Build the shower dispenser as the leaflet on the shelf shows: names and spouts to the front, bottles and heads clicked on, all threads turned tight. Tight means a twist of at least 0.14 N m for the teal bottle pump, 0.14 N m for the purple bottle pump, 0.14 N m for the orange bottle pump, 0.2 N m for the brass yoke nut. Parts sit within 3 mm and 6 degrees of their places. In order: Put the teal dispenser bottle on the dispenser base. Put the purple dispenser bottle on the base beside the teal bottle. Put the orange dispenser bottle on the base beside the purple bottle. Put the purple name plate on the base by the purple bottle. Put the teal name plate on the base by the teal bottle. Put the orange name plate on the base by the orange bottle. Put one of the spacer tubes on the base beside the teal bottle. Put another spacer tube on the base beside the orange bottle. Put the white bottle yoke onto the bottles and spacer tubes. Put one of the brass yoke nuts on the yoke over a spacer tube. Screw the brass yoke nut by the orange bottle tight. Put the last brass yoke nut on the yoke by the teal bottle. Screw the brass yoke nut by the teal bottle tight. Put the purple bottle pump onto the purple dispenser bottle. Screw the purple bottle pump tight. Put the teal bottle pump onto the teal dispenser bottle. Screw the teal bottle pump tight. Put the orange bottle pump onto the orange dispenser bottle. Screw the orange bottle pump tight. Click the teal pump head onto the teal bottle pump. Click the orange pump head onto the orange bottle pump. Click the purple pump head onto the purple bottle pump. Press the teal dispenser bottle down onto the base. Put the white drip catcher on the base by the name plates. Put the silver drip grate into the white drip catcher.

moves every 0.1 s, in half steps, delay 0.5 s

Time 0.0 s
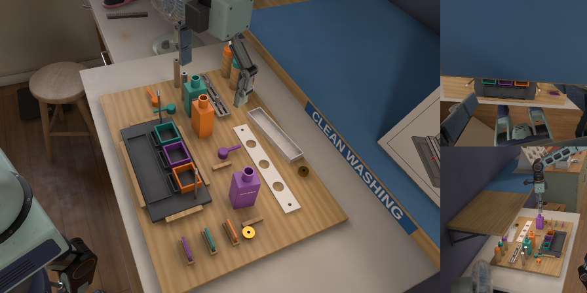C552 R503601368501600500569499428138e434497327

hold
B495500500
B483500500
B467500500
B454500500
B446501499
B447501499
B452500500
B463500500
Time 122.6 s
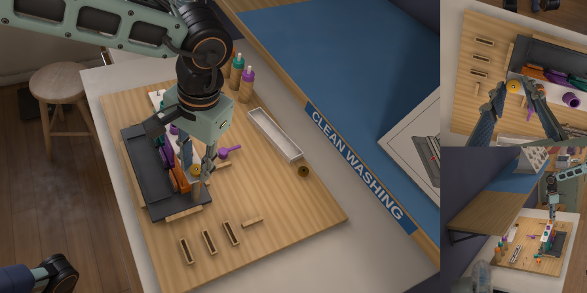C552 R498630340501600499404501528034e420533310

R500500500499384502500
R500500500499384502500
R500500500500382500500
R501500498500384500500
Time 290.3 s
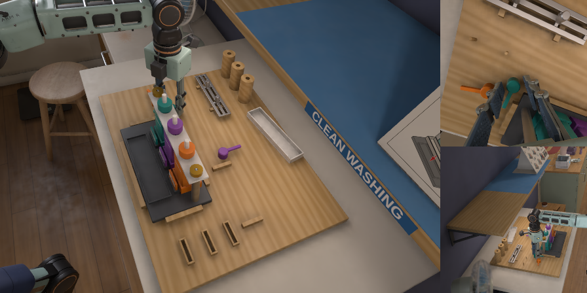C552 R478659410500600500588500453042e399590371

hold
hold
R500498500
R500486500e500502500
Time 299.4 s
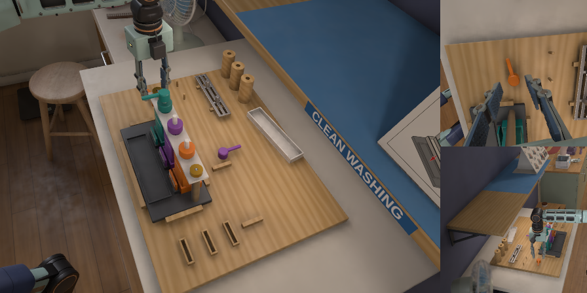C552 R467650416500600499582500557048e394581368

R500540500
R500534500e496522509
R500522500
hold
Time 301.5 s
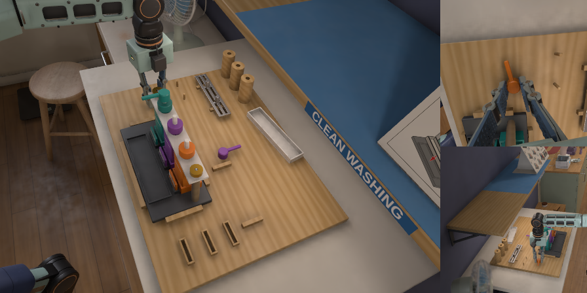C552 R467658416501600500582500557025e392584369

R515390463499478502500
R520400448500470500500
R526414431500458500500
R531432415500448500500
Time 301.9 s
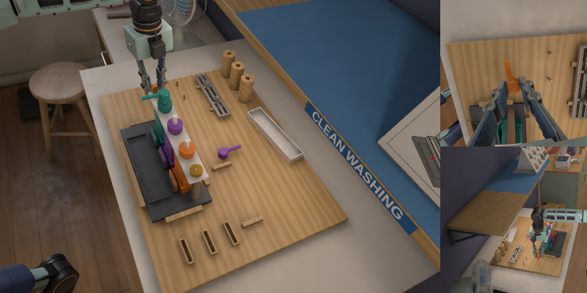C552 R467644415501600500581499559025e394577366

R539454403499442502500
R543474394497436501500
R545490391498432499500
R544502393498432499500
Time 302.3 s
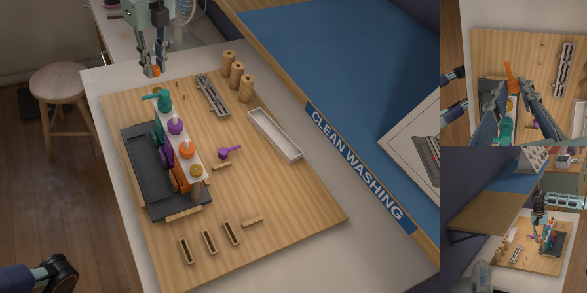C552 R472619404501600500565500576025e397565359

R543510394498432499500
R543516399498434499500
R538516410499442497500
R532514427501452498500
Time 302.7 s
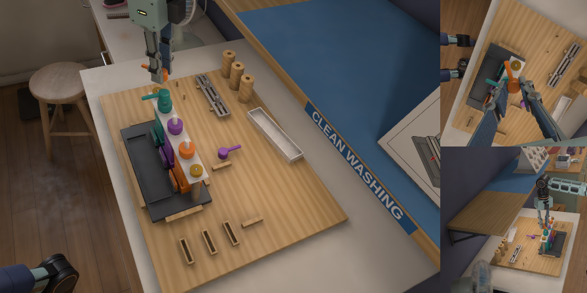C552 R481612381499600500523500597025e399553351

R521510450498466499500e514492484
R511506472498480499500
R504502486
R502500496500498500500
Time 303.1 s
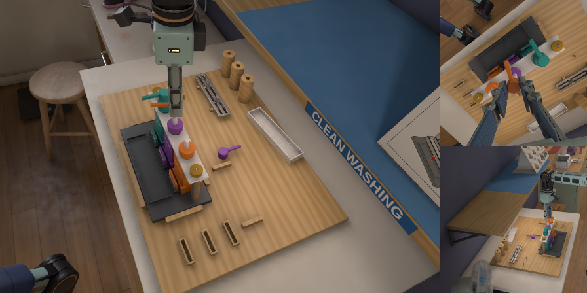C552 R490615359500600500475500597025e403546342

hold
hold
hold
R500504500
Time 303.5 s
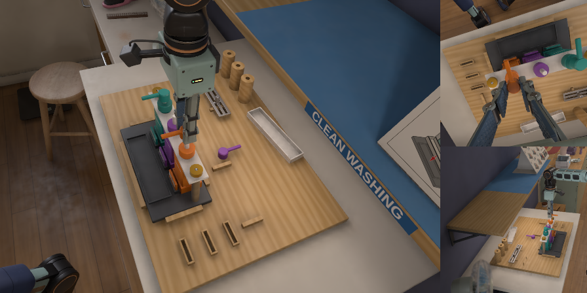C552 R493617352500600499459501591025e406544339

R501508503500502500500
R501512503
R500512500
R501512498
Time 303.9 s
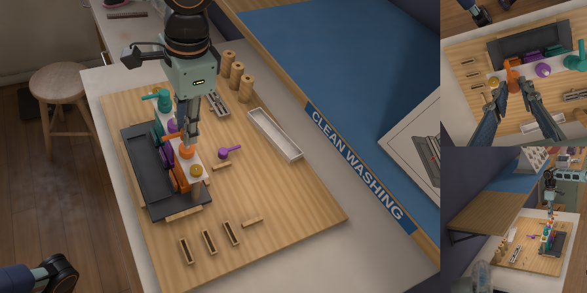C552 R493617352500600499459501591025e406544339

R500512500
R500500500
hold
hold
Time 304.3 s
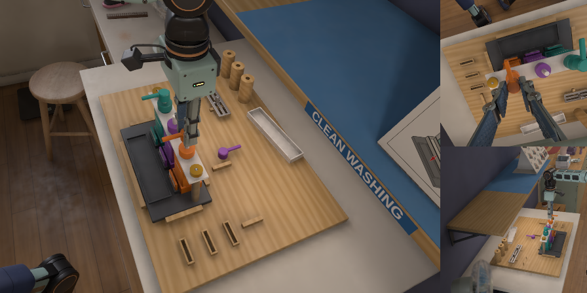C552 R493619352500600499459501591025e406545340

hold
hold
hold
hold
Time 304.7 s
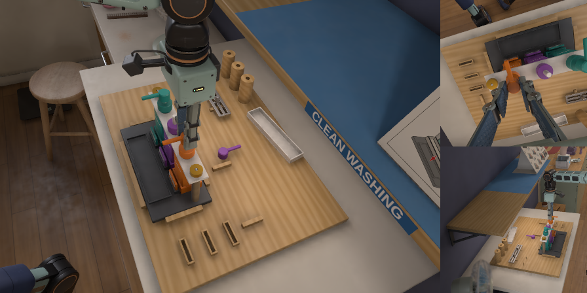C552 R493620352500600499459501591025e406545340

hold
R500502500501500498500
hold
R503504499
R503502499
R500500500
R498500499
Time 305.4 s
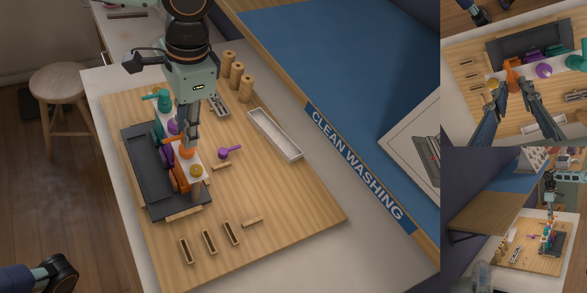C552 R493619352500600500459501591025e406545340

hold
R499500502
R502502501
R502506501
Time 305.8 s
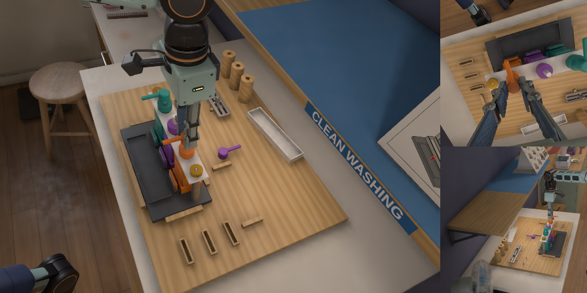C552 R493620352501600500459501591025e405545340

R500510500
R500510500
R500510500
hold
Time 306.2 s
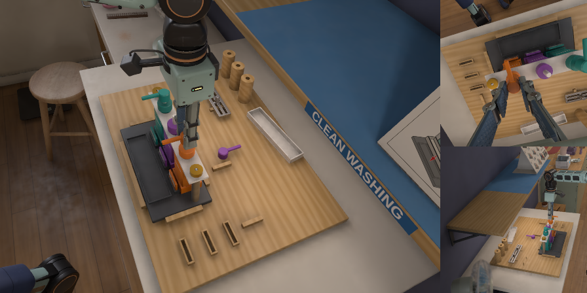C552 R493620352501600500459501591025e405545340

R500504500
hold
hold
R500506500
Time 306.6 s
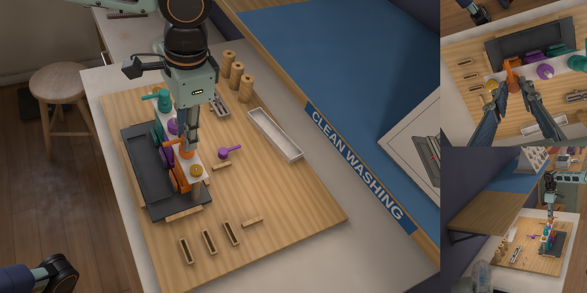C552 R493622352501600500459501591025e405545340

R500510500
R500516500
R500522500
R500524500
R500526500
R500528500
R499530502
hold
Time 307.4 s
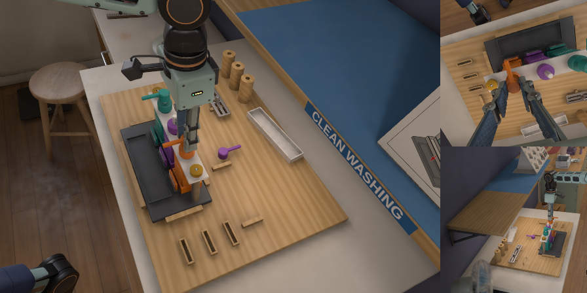C552 R493622352501600500459500591025e405545340

hold
hold
R499520502
R499514502
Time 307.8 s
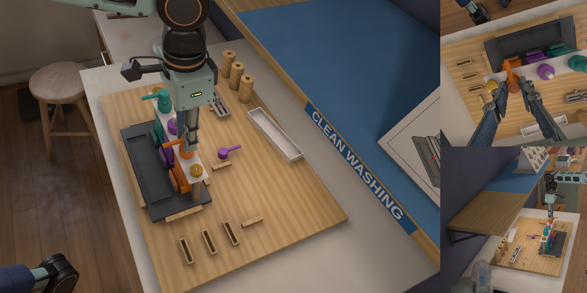C552 R493623352502600501459500591025e405545340

R499508502
R499504502
R499502502
hold
hold
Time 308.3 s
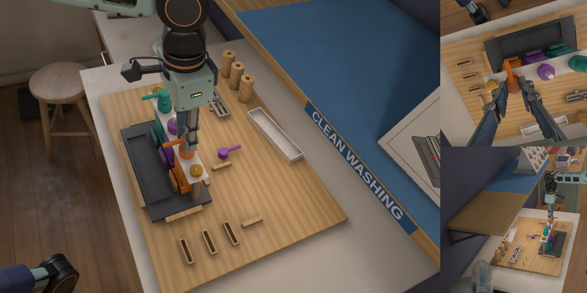C552 R493623352501600500459501591025e405545340

R500500500500500500515
hold
hold
hold
R500498500
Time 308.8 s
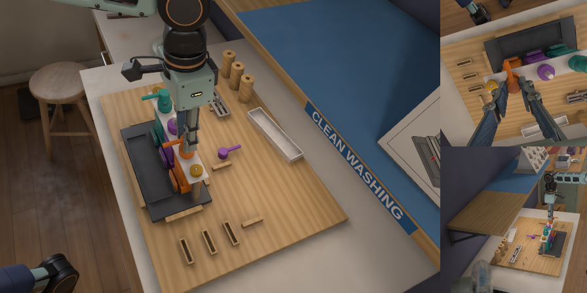C552 R493623352501600500459501591025e405545340

R500486500
R500472500
R500464496500502500500
R501462489501506498500
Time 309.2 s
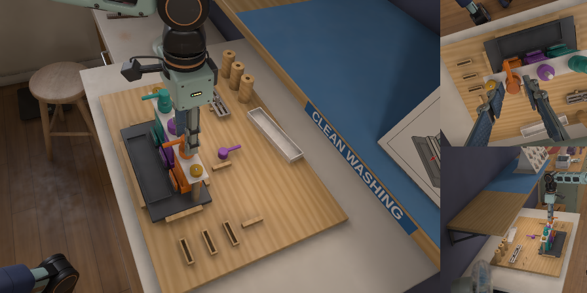C552 R493623352501600500459501591040e405545340

R506464474500512496500
R514476456499516493500
R530504432501520489500
R543532419502520487500
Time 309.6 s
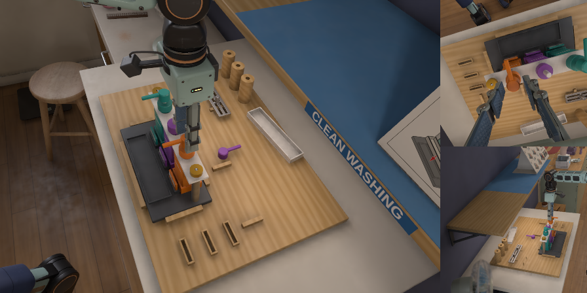C552 R493618351501600500460501592040e405544339

R555550416501518489500
R561556427500514491500
R555556458501512494500
R546552491501510494500
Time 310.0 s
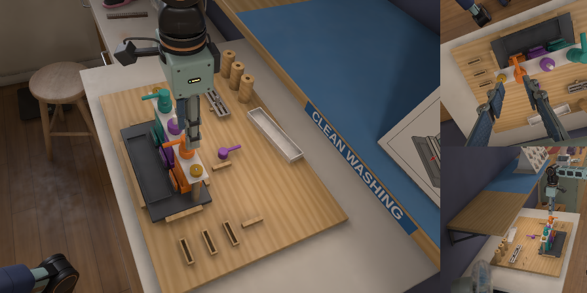C552 R496613342507600500471502596040e404541336

R534548536502510492500
R522544575502510492500
R514542602500510491500
R509540613500512491500
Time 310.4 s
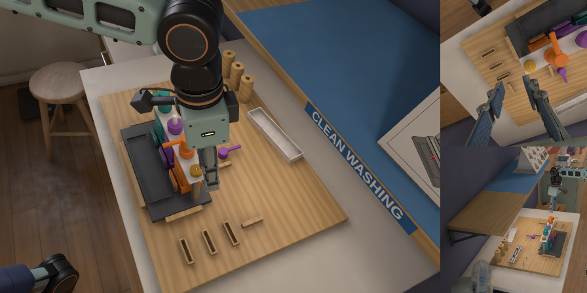C552 R508625327513599500482502598040e412544336

R502540618502514492500
R496540615503512493500
R489542603503510493500
R485542584503508493500
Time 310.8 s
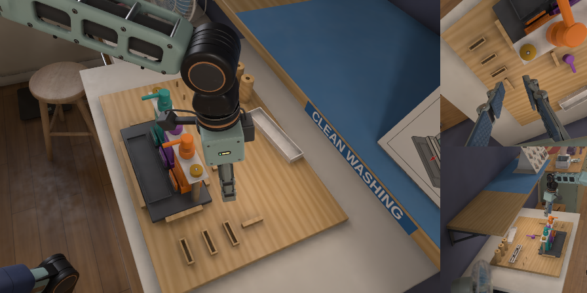C552 R514635341518598499490503599040e414552345

R486534558504504495500
R490522531504502497500
R494510513
hold
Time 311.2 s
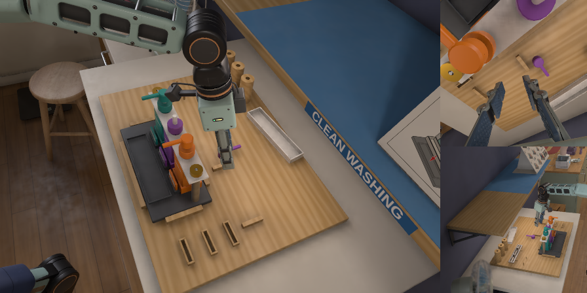C552 R514642363523597498499502600040e411562355

hold
hold
hold
R505516498500500500492
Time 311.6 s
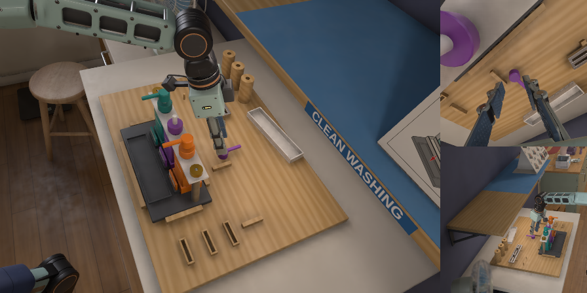C552 R511649374526597499502500600040e408566358

R510530498
R512536499
R509532500
R504522500
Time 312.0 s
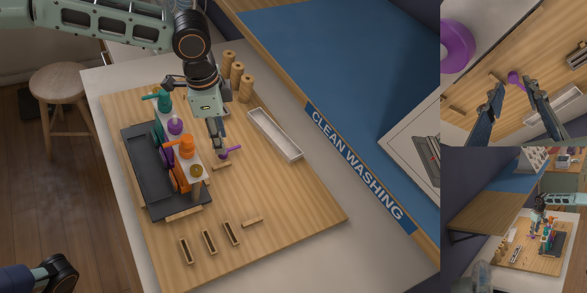C552 R511649374526597499502500600040e408566358

hold
hold
hold
R500500500500500500484
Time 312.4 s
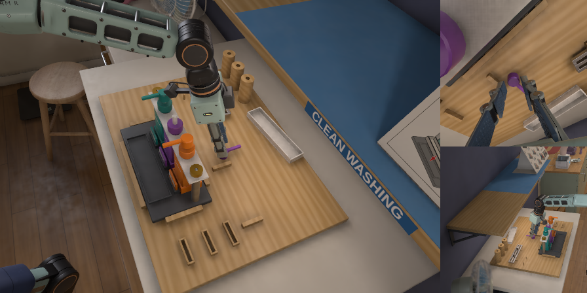C552 R513656373525597499502500600032e411569360

hold
hold
hold
hold
hold
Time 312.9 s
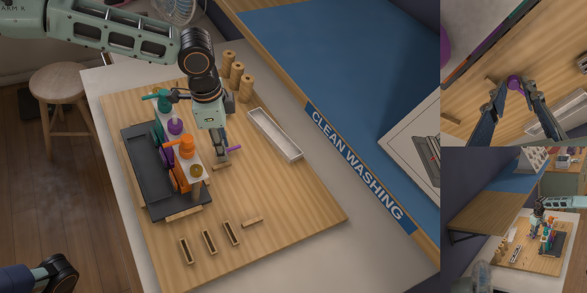C552 R513657373526597499502500600032e411569360

R500496500
R500486500
R501476498500494500500
R507466490500476500500
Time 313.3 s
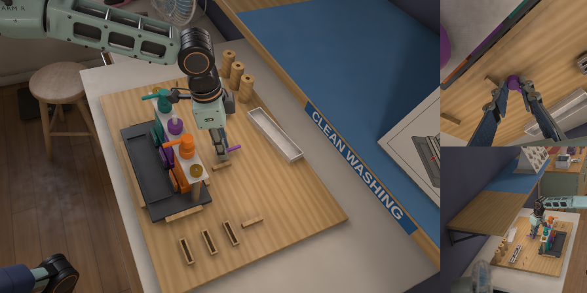C552 R513657373526597499502500600024e411569360

R514462480500456500500
R518466466500440500500
R516474457500430500500
R516478448500426500500
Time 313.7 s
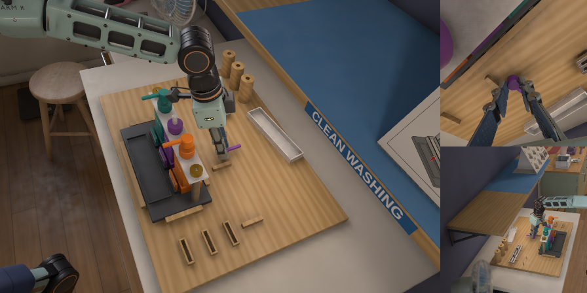C552 R513654373526597500500500600024e410568359

R514480447500426500500
R510482441500424500500
R508482435500424500500e543474443
R506484432500426500500
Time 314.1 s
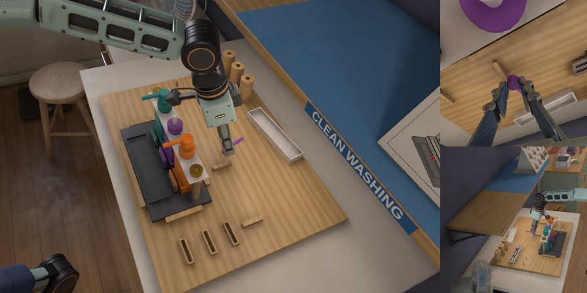C552 R516647366524597510459501591024e416557349

R504486431500424500500
R499484427500426500500
R493482417498424499500
R486480414498426499500
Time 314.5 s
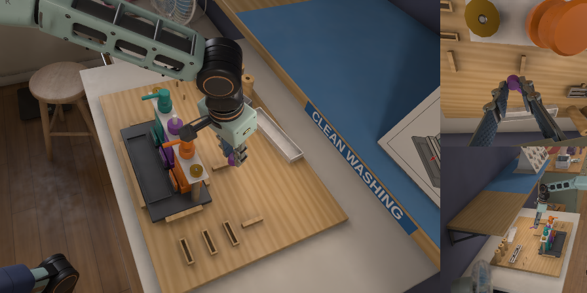C552 R519643354515597521417500556024e425549335

R481478418499432502500
R473474436499444502500
R463466461500458500500
R446450488500464500500
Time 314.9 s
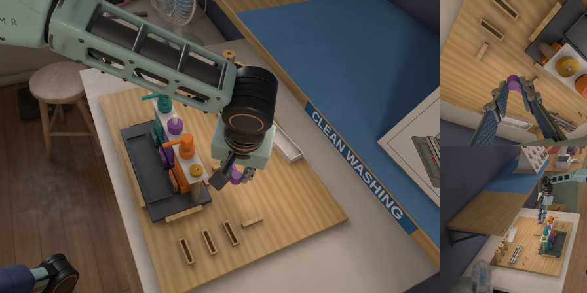C552 R518639337501597525400501502024e434546324

R431434510499464502500
R424428535497466501500
R423430555497468501500
R429434566499472502500
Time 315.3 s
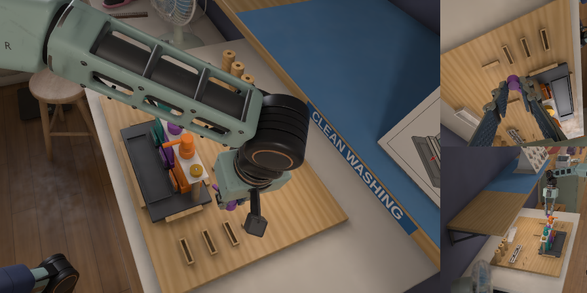C552 R514635324491597524407500464024e435542315

R439444573501474503500
R456464579501466503500
R472486582501454503500
R487506589499440502500
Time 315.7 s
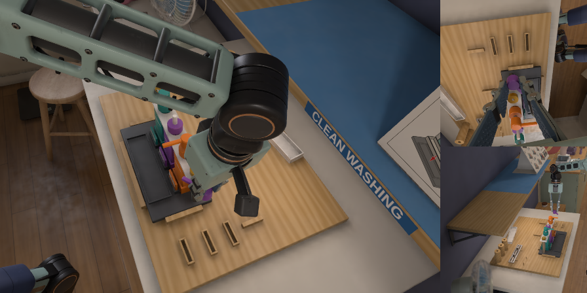C552 R497619329486597519421500439024e421534311

R495518590500434500500
R499522586502436501500e533542562
R500520571502444501500
R500514551502460501500
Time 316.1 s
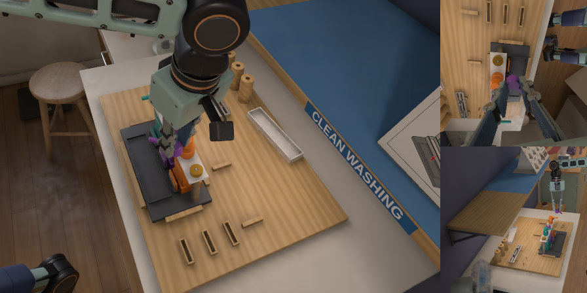C552 R487610343481597515436500423024e417533312

R499506530502476501500
R498502513
R501502503501498498500
hold
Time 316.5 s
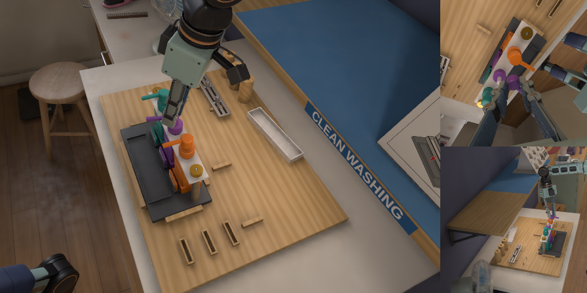C552 R486613362475597504479499402024e424541325

hold
R500500500500500500500
R501504498
R501508498501498498500
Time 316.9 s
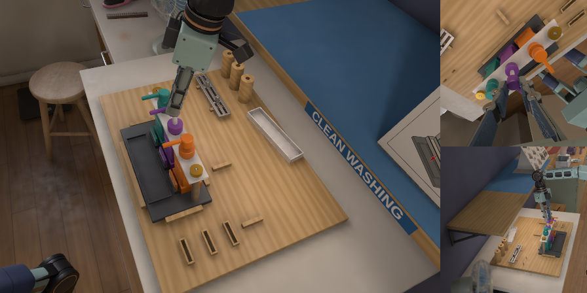C552 R486615368475597501495499400024e426544328

R501512498
R500512500
R500512500
R500510500
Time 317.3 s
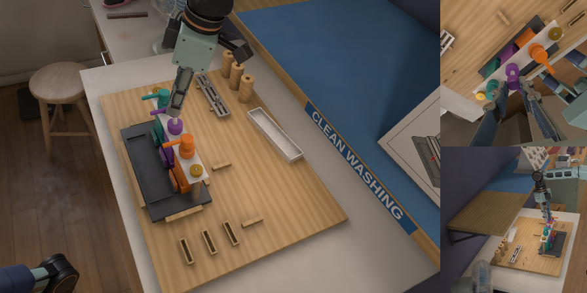C552 R486615368475597501495499400024e425544328

R500510500
R500512500
R500512500
hold
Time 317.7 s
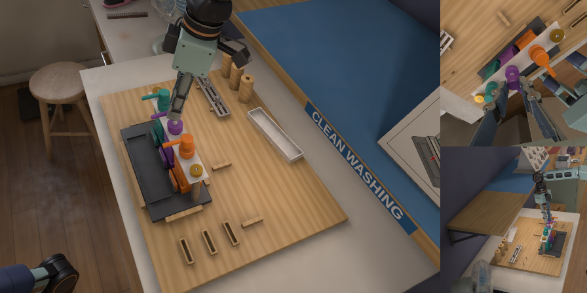C552 R487618368476597501496500400024e425543328

R500500500
hold
hold
hold
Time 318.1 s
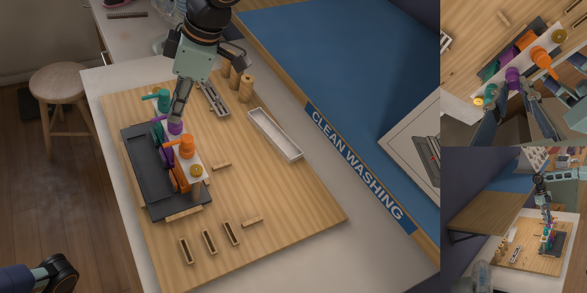C552 R487620368476597501496500400024e425544328

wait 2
R500502500
R500508500
R500514500
R500518500
R500524500
R500526500
R500530500
R500530500497500501500
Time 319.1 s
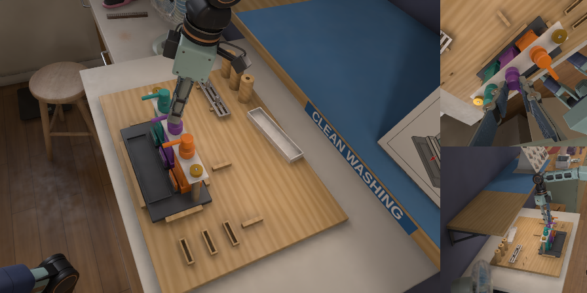C552 R486620368476597501496500400024e425543328

R500532500
hold
hold
R500528500
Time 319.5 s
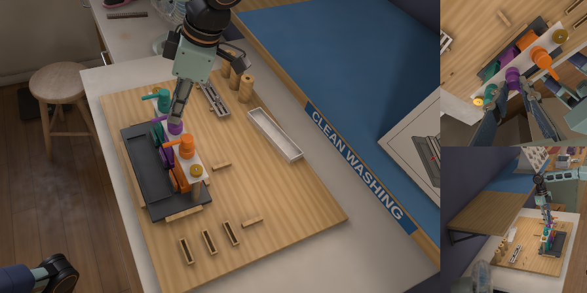C552 R486620368476597502496501400024e425544328

R500520500
R500512500
R500508500
R500504500
R500502500
hold
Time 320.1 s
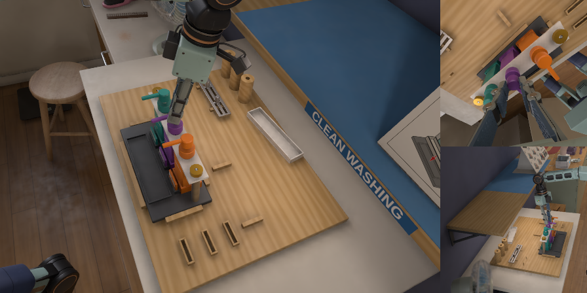C552 R487620368476597501496500400024e426544328

hold
R500500500500500500531
hold
hold
hold
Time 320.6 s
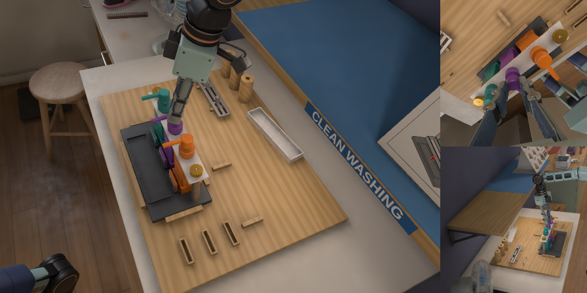C552 R487620368476597501496500400024e425544328

hold
hold
R502496501
R504486500
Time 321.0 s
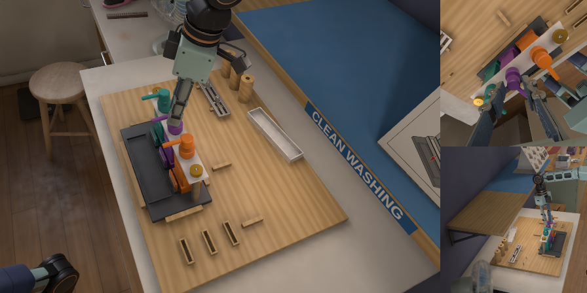C552 R487620368476597501495500400048e425544328

R504476502499500502500
R492468503496504503500
R470470503492514503500
R434476504486530502500
R404484508480544504500
